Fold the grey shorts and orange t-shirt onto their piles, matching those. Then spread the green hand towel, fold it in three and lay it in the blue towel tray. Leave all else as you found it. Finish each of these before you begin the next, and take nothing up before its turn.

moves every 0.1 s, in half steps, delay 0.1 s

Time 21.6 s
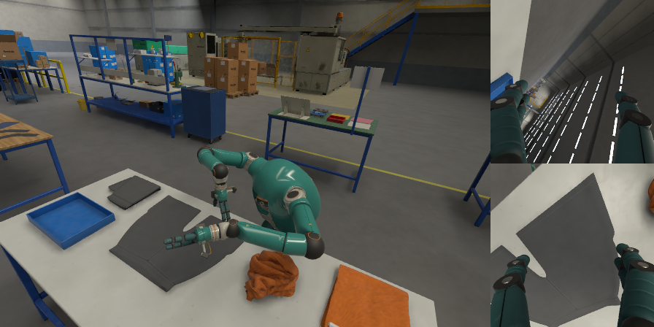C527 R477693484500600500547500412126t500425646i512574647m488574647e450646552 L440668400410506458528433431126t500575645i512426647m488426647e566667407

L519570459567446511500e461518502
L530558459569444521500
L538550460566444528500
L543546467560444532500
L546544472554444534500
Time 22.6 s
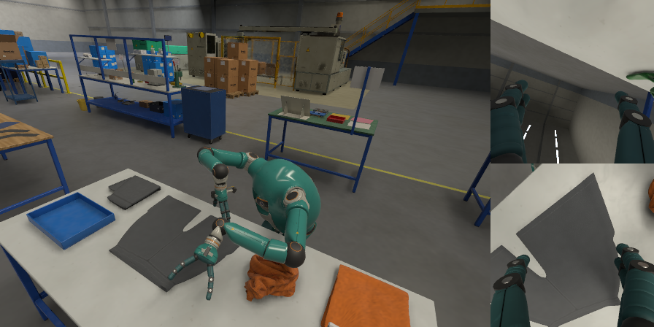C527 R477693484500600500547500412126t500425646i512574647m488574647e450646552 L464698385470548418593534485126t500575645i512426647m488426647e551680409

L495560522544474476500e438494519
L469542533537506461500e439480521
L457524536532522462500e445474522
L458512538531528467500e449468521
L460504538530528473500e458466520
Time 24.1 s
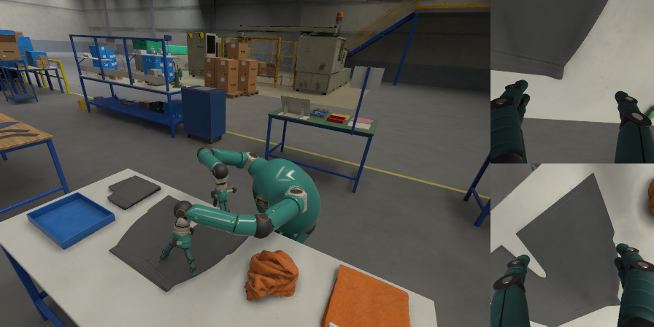C527 R477693484500600500547500412126t500425646i512574647m488574647e450646552 L442701412490596476589497454126t500575645i512426647m488426647e521659425

L488482515507510500500e491486511
L492488510506506501500e497486507
L494490506504504502500e495492503
L498494504e498496501
Le500498500
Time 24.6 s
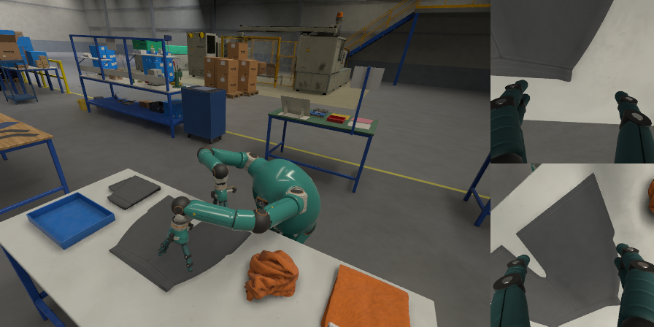C527 R477693484500600500547500412126t500425646i512574647m488574647e450646552 L440697415488597481586500449126t500575645i512426647m488426647e520656427

hold
hold
hold
R506500501500498500500t500508500i500492500m500492500 L497500499t500492500i500509500m500509500
R512502500500496500500t500512500i500488500m500488500 L494502499t500488500i500512500m500512500
R519504500500492500500t500511500i500489500m500489500 L493504500t500489500i500511500m500511500
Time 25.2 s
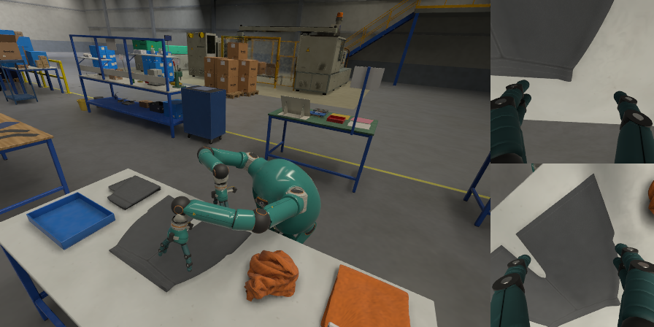C527 R478693484500600500548500412118t500432646i512566647m488566647e450646552 L440697415488597481586500449118t500568646i512434647m488434647e520656428

R523504502500490500500t500509499i500490499m500490499 L492504498t500491499i500511499m500511499
R527506501500490500500t500507500i500489500m500489500 L492506498t500493500i500511500m500511500
R530508502500488500500t500506500i500489500m500489500 L492506498502500499500t500494500i500511500m500511500
R530510502500486500500t500506500i500488500m500488500 L492508496t500494500i500512500m500512500
R527510501500486500500t500507500i500489500m500489500 L491510497t500493500i500512500m500512500
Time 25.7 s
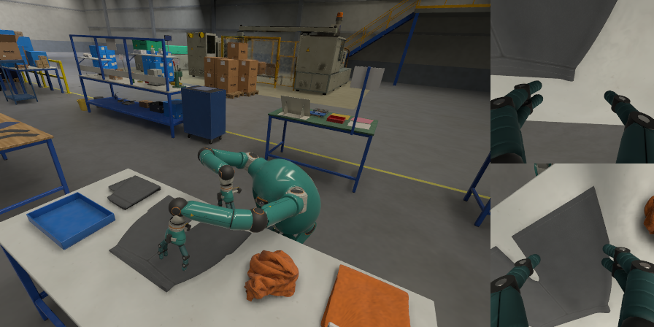C527 R486695484499600500558501418090t500444646i512550647m488550647e451646549 L437699414489598481586500449090t500557646i512450647m488450647e517657430

R527512501500488500500t500507500i500489500m500489500 L491512497t500493500i500512500m500512500
R527514501500488500500t500508500i500488500m500488500 L492512498t500492500i500512500m500512500
R526514502499488498500t500508500i500488500m500488500 L492512498t500491500i500512500m500512500
R524514503499488498500t500509500i500488500m500488500 L492512498500502500500t500491500i500511500m500511500
R523516502500488500500t500509500i500495500m500495500 L492512498t500491500i500505500m500505500
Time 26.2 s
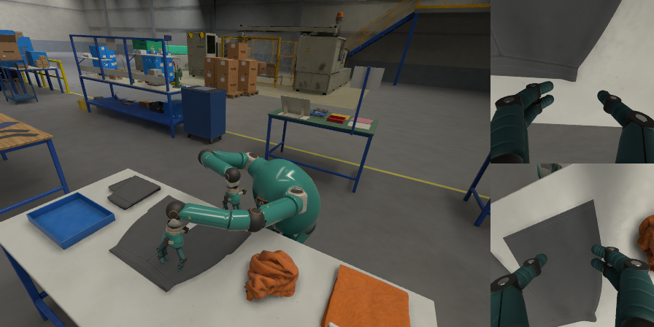C527 R493699485500600500567500426061t500455646i512533647m488533647e452648547 L435702414489598481586500448061t500545646i512467647m488467647e515659431

R523516502500488500500t500509500i500496500m500496500 L492514498t500490500i500504500m500504500
R521518503502488499500t500512500 L492516498t500488500
R521518503502488499500t500503499i500495499m500495499 L492516498t500497499i500505499m500505499
R520518501500488500500t500513497i500488497m500488497 L493516497t500488497i500512497m500512497
R518518502498486501500t500503499i500498499m500498499 L493516497502500499500t500497500i500502500m500502500
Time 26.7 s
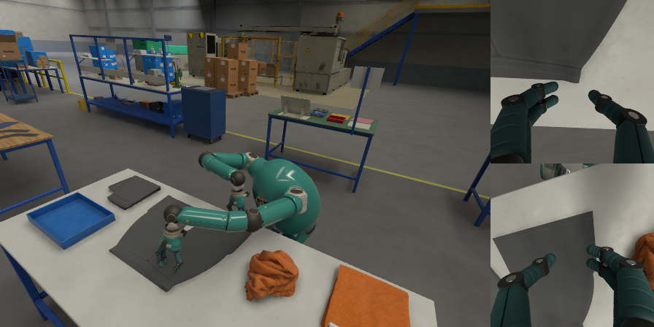C527 R499703485500600500575500434042t500467645i512526646m488526646e453651544 L433706413489598482585500448042t500533645i512474646m488474646e513661433

R518520502500486500500t500513498i500493499m500493499 L493516497t500488498i500506499m500506499
R517520503500488500500t500499501i500506501m500506501 L493516500t500501501i500494501m500494501
R517520503500488500500t500498501i500505501m500505501 L493518497t500502501
R517520503500488500500 L493518497i500494501m500494501
R515520505500488500500 L494518499
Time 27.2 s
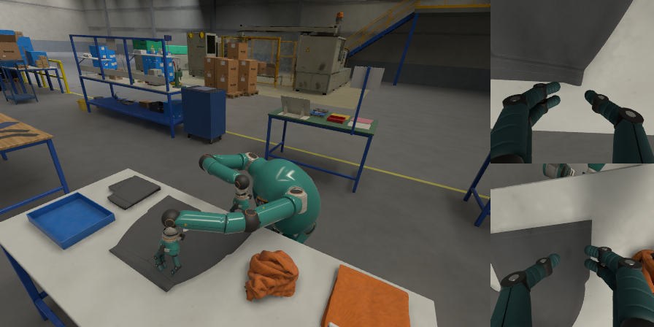C527 R503709486500600500582500443040t500471645i512528646m488528646e454654542 L431711412489598482585500448040t500529645i512473646m488473646e510664435

R514522503500488500500 L494518499
R514524503500492500500 L496520498
R512524504e501504497 L496522498
R509526503 L494524499
R509528503 L494524499
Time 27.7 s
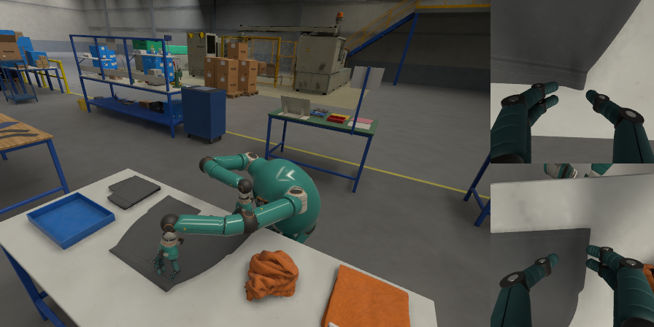C527 R507715487499600500585500448041t500470645i512529646m488529646e454656540 L429716412489598482585500448041t500530646i512471647m488471647e509666436

R509530503 L497526499
R507524503 L496522498
R506520501 L497518499
R504514502 L499514498
R501508502
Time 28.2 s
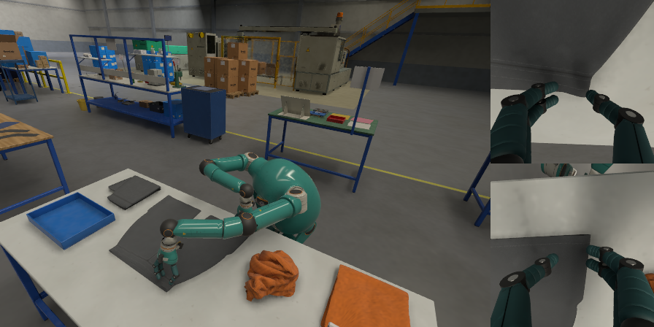C527 R509722488500600500586500448041t500470645i512529646m488529646e454660539 L429722412489598482585500448041t500530646i512471647m488471647e508670436

L500502500
R500500500
hold
R500500500
R498506501 L499506498
R498512501 L497512499
R497516502 L496516501501500502500
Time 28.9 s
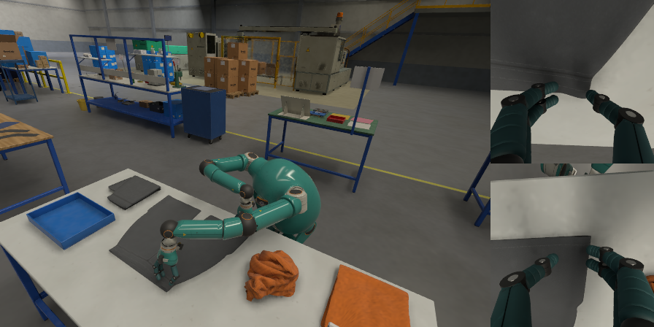C527 R508723488500600500586500448041t500470645i512529646m488529646e454661539 L429723412489598482585500448041t500530646i512471647m488471647e508670437

R497516502 L496514501502500503500
R496516501 L496514501
R497516499 L496514501501500502500
R497516502 L496516501501500502500
R497514502 L496516498501500502500
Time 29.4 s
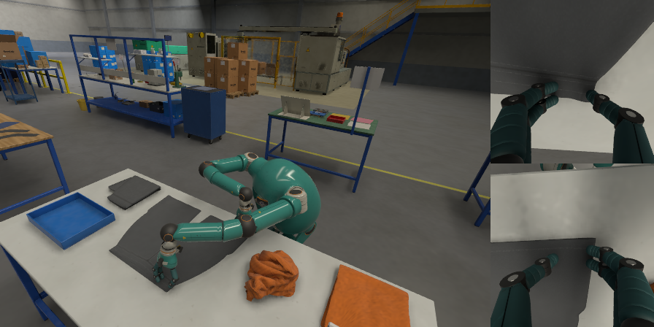C527 R508727488500600500586500448041t500470645i512529646m488529646e453664539 L427727412487598484585503448041t500530646i512471646m488471647e508673437

R498510501
R499508498 L499510498i500498501
R499508498 L499508498
Li500497502
R497506499t500499501i500501501m500501501
L500506500i500496502
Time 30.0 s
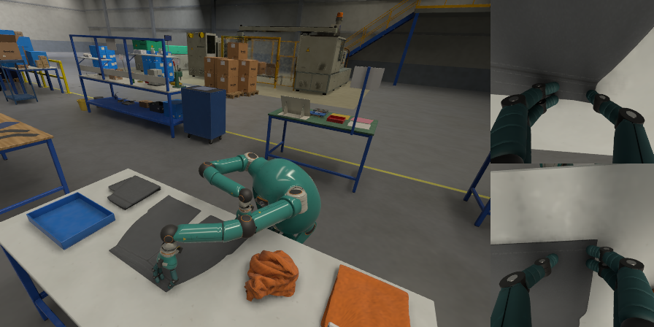C527 R507728489499600500586500448041t500470645i512529646m488529646e453664539 L427727412486598484585504448041t500530646i512473646m488471647e508673437

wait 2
Li500495501
hold
Rt500500501 Li500498501
R497506499t500506498i500495499m500495499 L497508499t500493498i500504499m500505499
R496504501t500514496i500489498m500489498 L496506501t500485496i500511498m500511498
R494504502t500524491i500481494m500481494 L496506501t500475491i500519495m500519495
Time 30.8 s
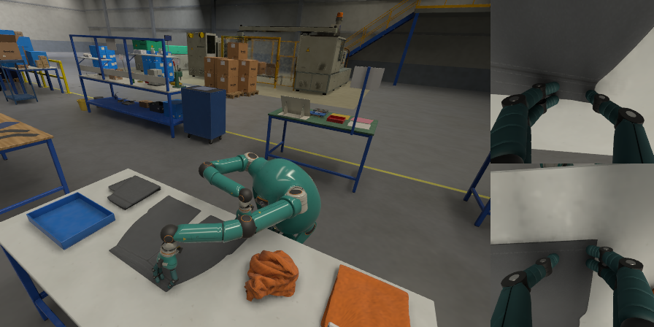C527 R507728489499600500585500448033t500475644i512525646m488525646e453664540 L426727412486598484585504448032t500525644i512475645m488475646e507673437

R495504503t500529487i500477492m500477492 L498506501t500472487i500524492m500523492
Rt500522491i500481494m500481494 L498504501t500478490i500521493m500519493
R498502501t500510497i500490498m500489497 L496502501t500490497i500511497m500511497
R497504502t500503501i500495500m500495500 L496502501t500496501i500506500m500505500
R495506503t500501502i500497501m500497501 L497504502t500495500m500506499
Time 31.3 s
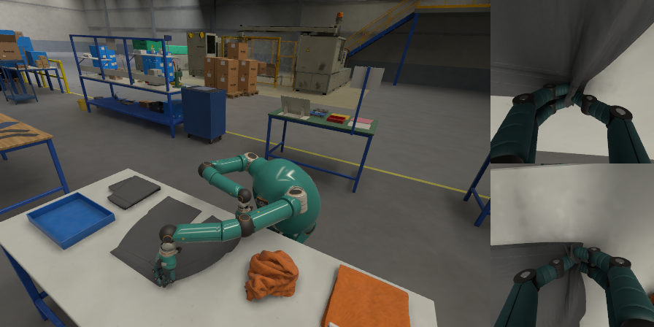C527 R506729489500600500585500448000t500495639i512510643m488509642e452665540 L426728413486598484585503448001t500507640i512490642m488489643e506673439

R497506502t500499502i500499501m500499501 L496504501t500495499
R495506503t500501501i500498500m500497500 L494506502t500493497i500507498m500507498
R495506503i500497500m500497500 Lt500492497
R495506503t500504499i500496499m500495499 L495506503t500490496i500509498m500509497
R495506503t500511495i500490496m500490496 L495506503t500481490i500515494m500515493
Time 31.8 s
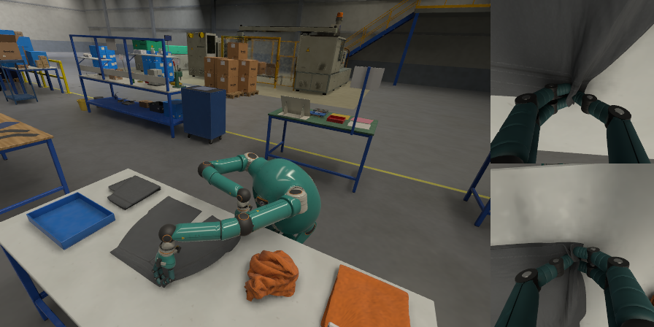C527 R505729490500600500586500448000t500493641i512509644m488509644e451665541 L425727413486598484585503448000t500508641i512491643m488491644e505673441

R493506504t500515493i500487495m500487495 L495508503t500480489i500516493m500516492
R493504504t500519490i500483493m500483493 L495508503i500517492m500517492
R492506503t500519489m500482492 L494508502t500480488
R494506502t500520488i500482492m500481491 L494506502
R495506503 L495506503
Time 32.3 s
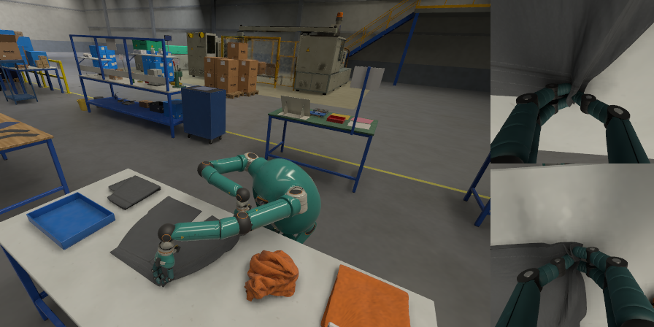C527 R504729490500600500586500448000t500495641i512508644m488509644e451665542 L424727414486598484585503448000t500508641i512491643m488491644e504673443

Ri500482491
R497506502 L497508502
hold
L498506501
L498506501
hold
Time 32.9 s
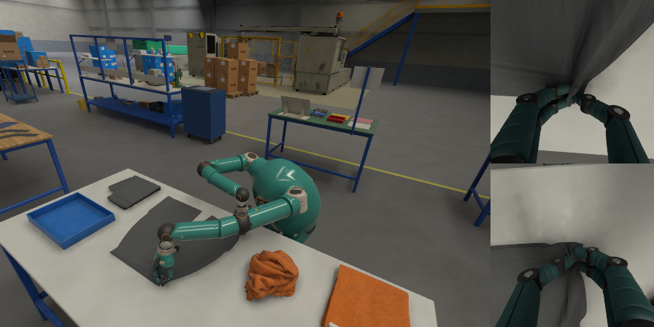C527 R504729491500600500586500448000t500495641i512508644m488509644e450665543 L423727414486598484585503448000t500508641i512491643m488492644e503673443

hold
R496498501 L498502501
R496488501 L498498501498500501500
R494476502i500481491m500481491 L499492503
R493466504 L501486502498500501500
R491460504t500520487 L499480503497500502500t500479488i500518492
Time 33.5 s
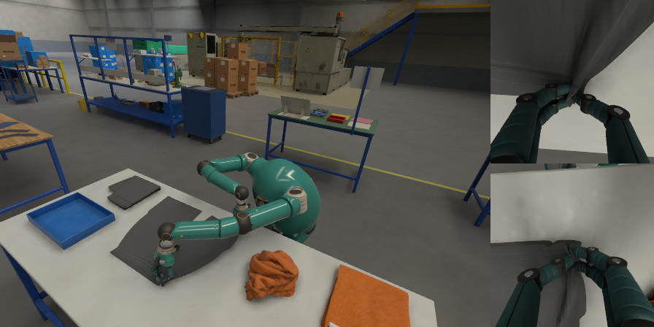C527 R502724491500600500585500448000t500495641i512508644m488507644e450662544 L423726414486597483585503448000t500508641i512491644m488492644e504672441

R489458505 L499480503495500503500
R487460506 L499482503
R486460507 L499482503497500502500m500517492
R483462507 L501482504
R481464508 L499484503498500501500i500519491
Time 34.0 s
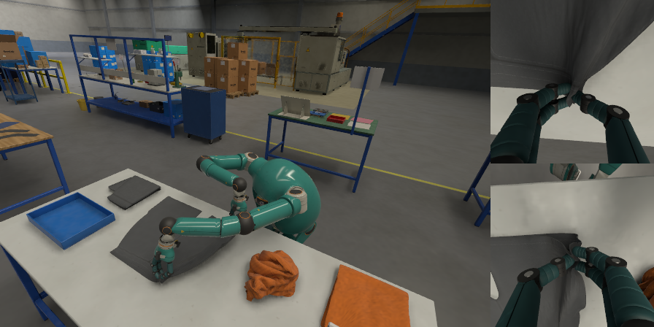C527 R499713493500600500585500448000t500495641i512508644m488507644e448657548 L423721415484596479585503448000t500507642i512491644m488492644e507670439

R479466509 L499486503
R476466511 L498486504498500501500
R474466512 L498486504
R473468513 L498486504498500501500
R471468514 L498486504498500501500
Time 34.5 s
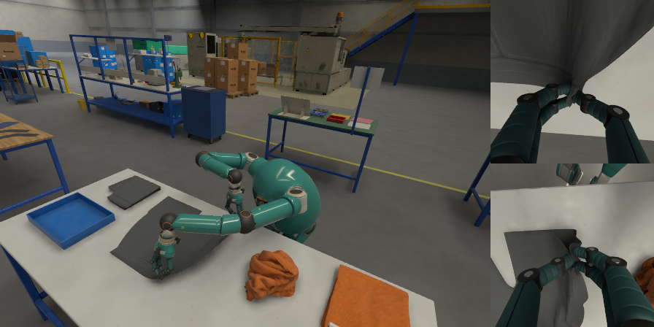C527 R492704496500600500585500448000t500495641i512508644m488507644e446653554 L423717416483596478585503448000t500508642i512491644m488492644e507668439

R469470515e493480529 L497488502497500502500
R467472515 L495488503
R465472516 L496490505498500501500
R465474516 L496490505
R469480515 L498492504498500501500
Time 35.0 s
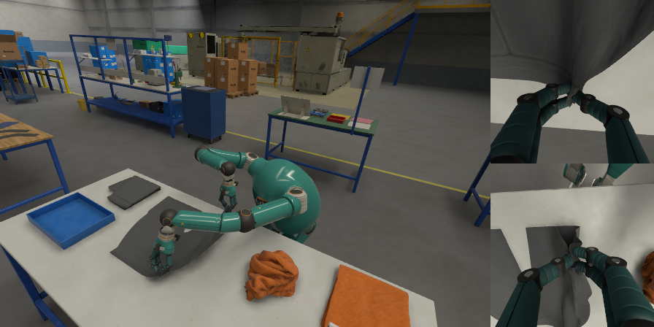C527 R483696500500600500585500448000t500495641i512508644m488507644e444649562 L422714417482595476585504448000t500508642i512491644m488492644e507667439

R476486511 L497494502
R481490508 L498496501
hold
R497498502
hold
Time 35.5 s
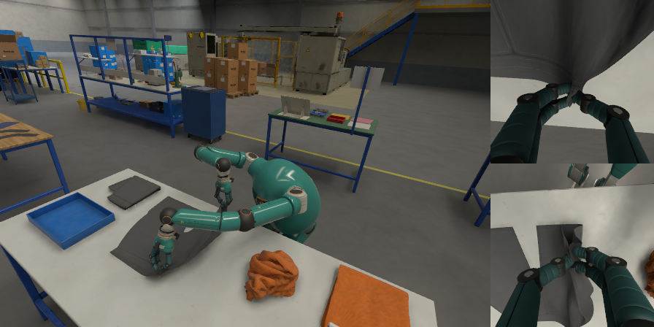C527 R479694502500600500585500448000t500495641i512508644m488507644e442649565 L422713418481595476585504448000t500508642i512491644m488492644e506666439

hold
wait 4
B501498500
B503494500
B507488500
B511482500
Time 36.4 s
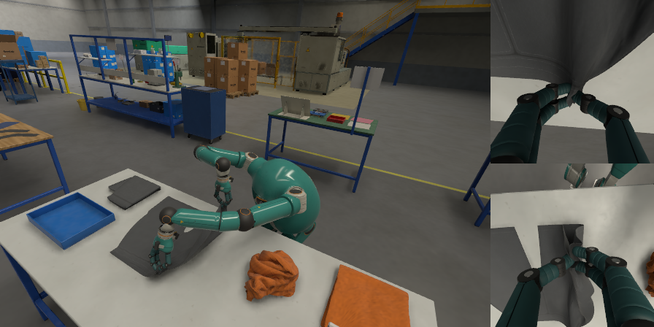C527 R477694503499600500585501448000t500495641i512508644m488507644e440649567 L420713419481595476585504448000t500508642i512491644m488492644e504666441

B514477500
B516473500
B518469500
B520467500
B521465500
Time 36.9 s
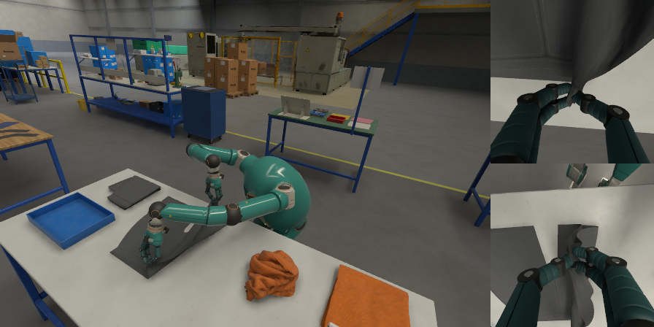C527 R462694513500600500585500448000t500495641i512508644m488507644e425649576 L404713428481595476585504448000t500508642i512491644m488492644e489666450

B521464500
B521465500
B521466500
B519468500
B517471500
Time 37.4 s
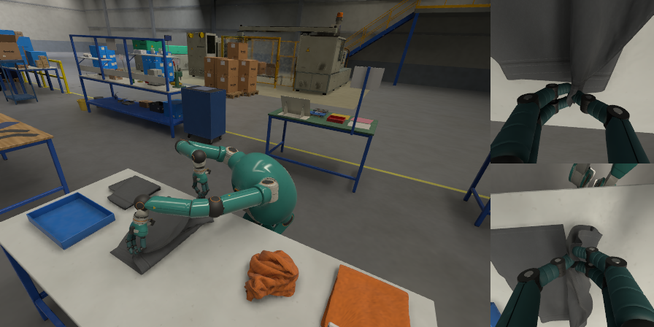C527 R442694524500600500585500448000t500495641i512508644m488507644e406649587 L385713439481595476585504448000t500508642i512491644m488492644e470666461

B515475500
R502500499500498500500 B513479500
B510484500
R502500499 B506489500
hold
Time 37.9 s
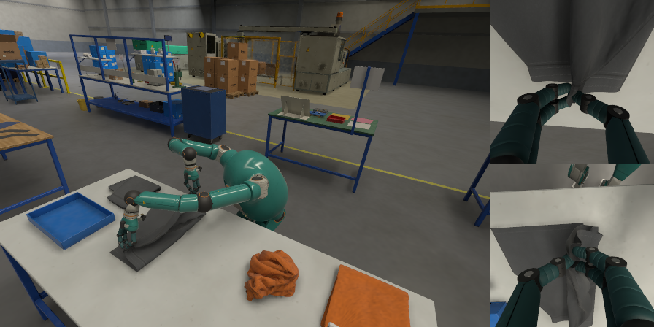C527 R431694530500600500586500449000t500495641i512508644m488507644e395649594 L374713446481595476585503448000t500508642i512491644m488492644e459666467

R504498499
hold
hold
hold
hold
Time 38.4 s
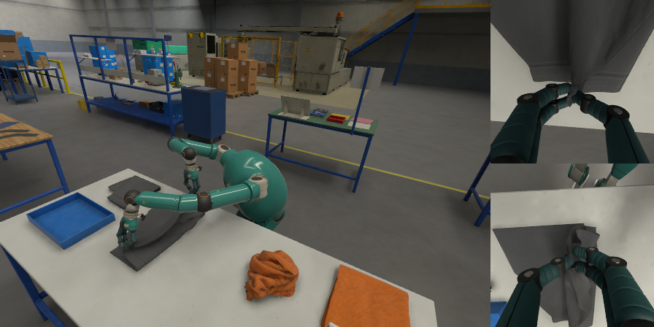C527 R432694530500600500586500449000t500495641i512508644m488507644e395649594 L374713446481595476585504448000t500508642i512491644m488492644e459666467

hold
hold
hold
hold
hold
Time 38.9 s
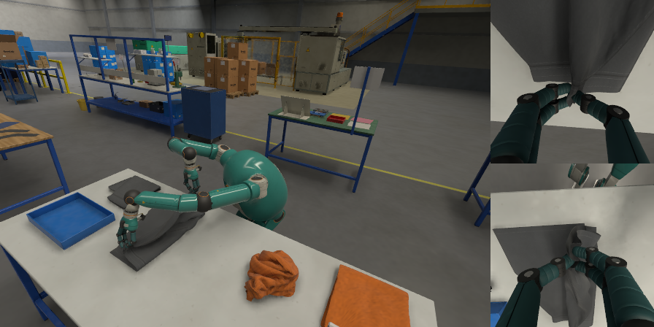C527 R432694530500600500586500449000t500495641i512508644m488507644e395649594 L374713446481595476585504448000t500508642i512491644m488492644e459666467

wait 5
Le500516500
Le498528501
L500504500e495530503
L500502500e496526505
L502502499e490526507
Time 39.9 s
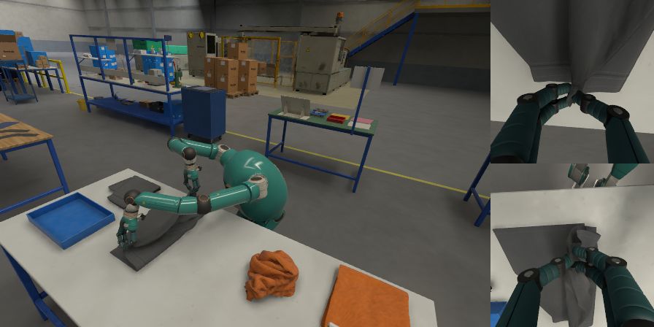C527 R432694530500600500586500449000t500495641i512508644m488507644e395649594 L374713446481595476585504448000t500508642i512491644m488492644e458672468

Le493524507
Le492526510
L501500502e491524511
L501502502499500498500e491522515
Le491518515
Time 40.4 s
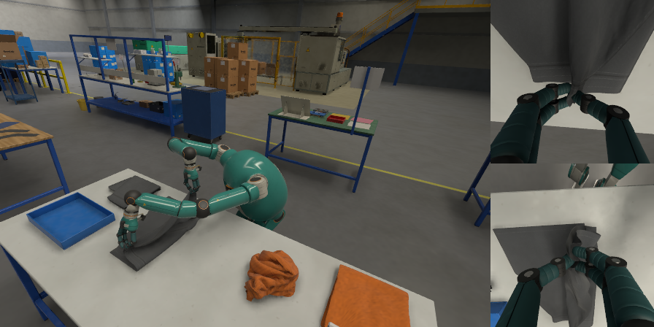C527 R432694530500600500586500449000t500495641i512508644m488507644e395649594 L374713446481595476585504448000t500508642i512491644m488492644e456679471

L500502500e491518515
L500500500500500500500e490518518
L501502502e490520518
Le490518518
Le489512519
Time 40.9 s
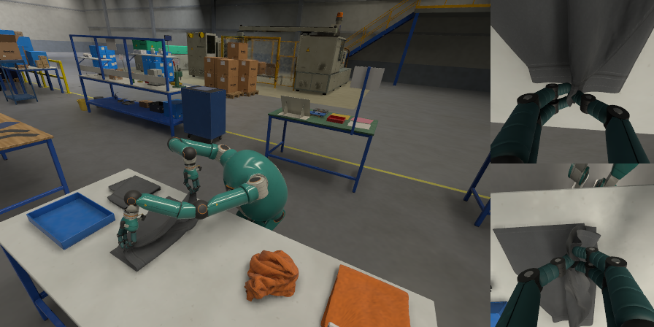C527 R432694530500600500586500449000t500495641i512508644m488507644e395649594 L374713446481595476585504448000t500508642i512491644m488492644e454684475

Le489508519
R500498500 L500502500499500498500e490508521
R501486502 Le493504514
R501472502 L500498500
R499458503
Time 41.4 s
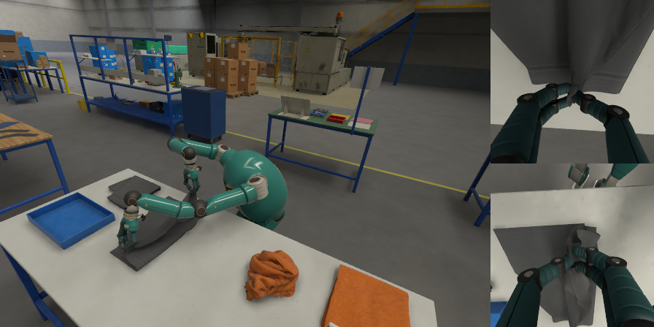C527 R432692530500600500586500449000t500495641i512508644m488507644e396648594 L374713446481595476585503448000t500508642i512491644m488492644e452685479

R499448506 L500498500
R497444507e514458510 L499498498
R496448508e517450515 L499496498
R494456509e513462516
R491466508
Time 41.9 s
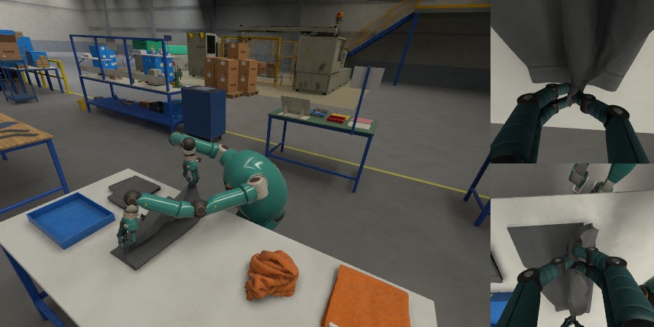C527 R431678532500600500586500449000t500495641i512508644m488507645e399638597 L374712445481595475585503448000t500508642i512491644m488492644e452684479

R489480509
R488492510t500521487
R482502512e498492523 L497500499
R475512517e498490533 L497502499
R468518521m500481490e492502534 L497502502
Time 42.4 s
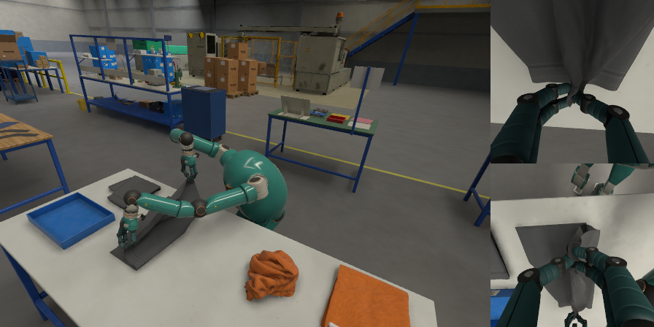C527 R427675535500600500586500449000t500495641i512508644m488507645e398636602 L374712445481595475585503448000t500508642i512491644m488492644e452684479

R463524524e485514536 L497504502
R460528526 L497504502
R460530526 L497506502
R460532524 L496506501
R464532521 L496504501
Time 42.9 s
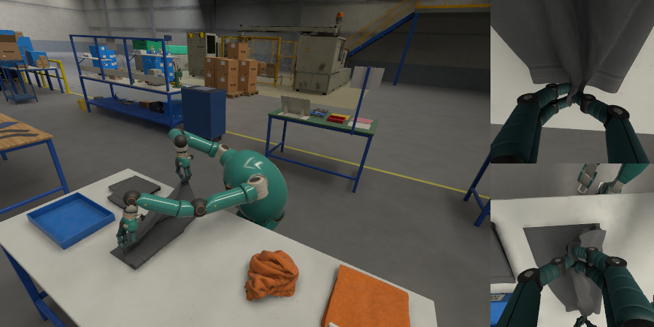C527 R417683541500600500586500449000t500495641i512508644m488507645e394641611 L373713446481595475585503448000t500508642i512491644m488492644e452683480

R468532521 L497506502
R472532519 L497506502
R475534517 L496508501
R475536517 L496508501
R477538515 L497508502
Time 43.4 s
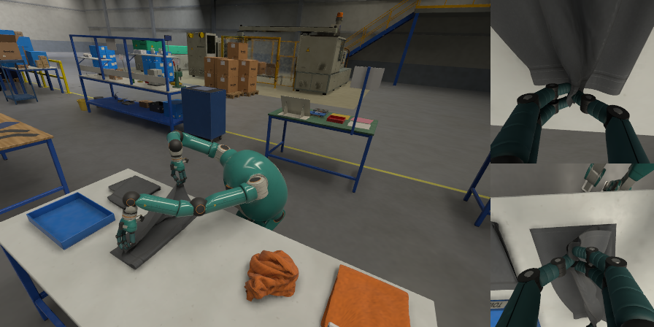C527 R409692546500600500586500449000t500495641i512508644m488507645e392648618 L372715446481595475585503448000t500508642i512491644m488492644e451683481

R478540514e495516522 L495510503
R480540513e497512521 L494510502
R480540513 L494510502
R483542514 L496508501
R485542510 L496510501
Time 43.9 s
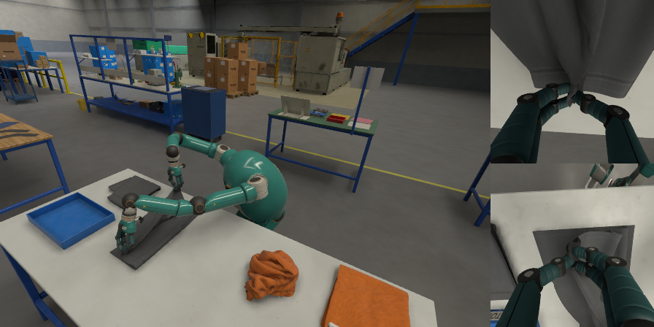C527 R403703550500600500586500449000t500495641i512508644m488507645e390652624 L371718447481595475585503448000t500508642i512491644m488492644e450682482

R487542509 L496510501501500497500
R488544508 L494512502
R488544508 L494512502499500498500
R490544507 L494512502499500498500
R492542506 L496512501501500497500e493444522
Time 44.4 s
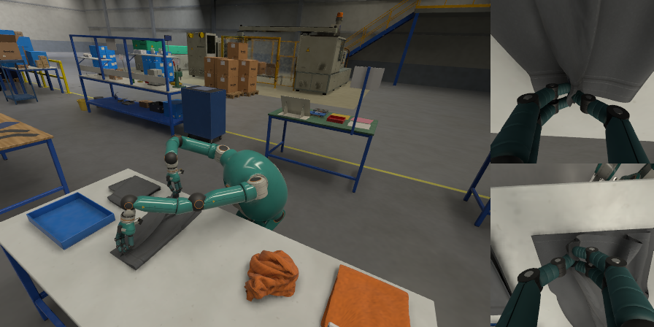C527 R400715553500600500586500449000t500495641i512508644m488507645e389659626 L369721447483595475586502448000t500508642i512491644m488492644e449677485

R495538503 L499510503e489438524
R497528502 L502508503499500498500e493478512
R498520501 L501506502e499520498
Re499512503 L502506499499500498500e500520493
Le501508497
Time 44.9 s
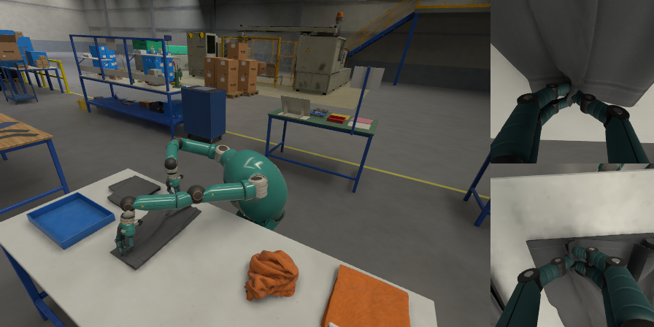C527 R398723553500600500586500449000t500495641i512508644m488507645e389662627 L369723447485596475586500449000t500508642i512491644m488492644e448672487

hold
R500500500
hold
hold
hold
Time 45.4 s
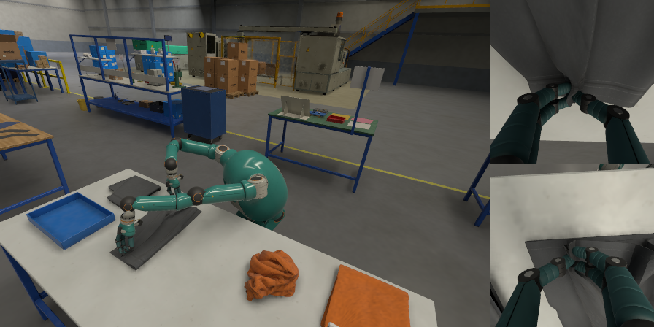C527 R398723553500600500586500449000t500495641i512508644m488507645e389663627 L369723447485596475586500449000t500508642i512491644m488492644e448672487

R497500502t500516491i500485493m500485493 L498500501t500480489i500518492
R495500503t500513493i500487495m500488494 L496502501501500502500t500481489i500517492m500515493
R495502503t500508496i500492497m500492496 L494502502t500486494i500512495m500511496
R494502502t500497501i500501500m500502500 L494502502499500503500t500500501i500500499m500499500
R492502503t500488504i500508502m500509502 L492502503499502503500t500509503i500493502m500492502e501510497
R493502504t500488504i500508502 L494502502499502503500t500511503i500491502m500491502e500520493
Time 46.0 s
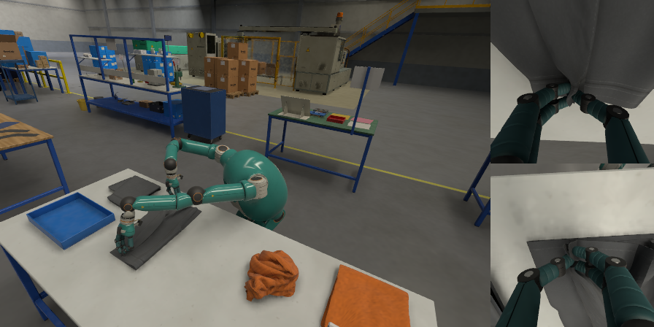C527 R397724554500600500586500449000t500493642i512509645m488508645e389663628 L368723448483595475586501449001t500508643i512490645m488491645e448673488

R495502503t500484503i500512502m500512502 L494502502501500502500t500515503i500488502m500488502
R495502503t500494501i500506501m500505501 L495502503502500503500i500494501m500494501e497502499
R495502503t500493500i500508500m500507500 L495502503t500513501i500493500m500493500e503506498
R495502503t500498500i500503500m500503500 L496504501499500503500i500497500m500497500e498508497
R495502503t500494500i500507500m500507500 L496502501t500511499i500494500m500494500e497498502
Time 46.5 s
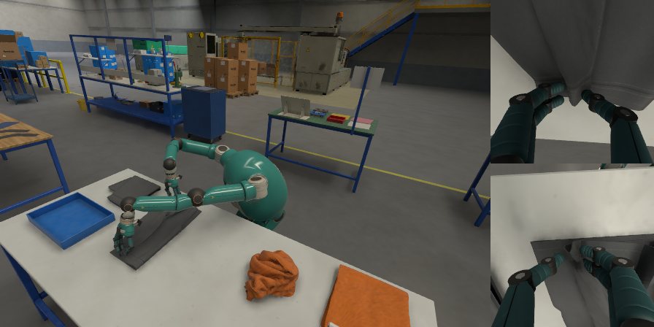C527 R396724555500600500586500449023t500479646i512520647m488519647e389663629 L366724449481595476585504448028t500524646i512479647m488480647e448674487

R495502503t500497500i500503500m500504500 L493502504t500508499e499488506
R495502503t500493500i500507500m500507500 L495502503501500502500t500509499i500494500m500493500e498484508
R495502503t500497500i500503500m500503500 L496502501501500502500t500508500i500494500m500494500e500486507
R494502502t500493500i500507500m500507500 L495502503499502503500t500508500i500494500m500494500e498500504
R493502504t500497500i500503500m500503500 L494504502499500503500t500508500i500493500m500493500e502514496
